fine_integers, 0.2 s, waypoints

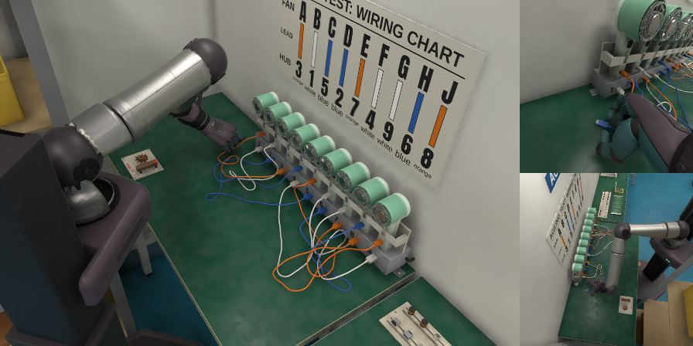R 650 -109 20, 42 -4 -91, -10 -99 0, 12, tips 17 27 106, 18 67 107, 6 43 75, -10 40 66, -22 39 60. Base. Camera -459 -472 901, 73 17 -66, 24 -97 1
64967,-10874,1985,30423,-1531,6755,1249,1717,2738,10590,1753,6653,10729,634,4321,7473,-962,3999,6586,-2153,3925,6006,0,0,0

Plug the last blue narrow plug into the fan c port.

65060,-11960,7,30496,-1552,6696,1240,1718,2759,10588,1746,6667,10725,651,4322,7412,-966,3999,6580,-2138,3928,6022,2,-1,1
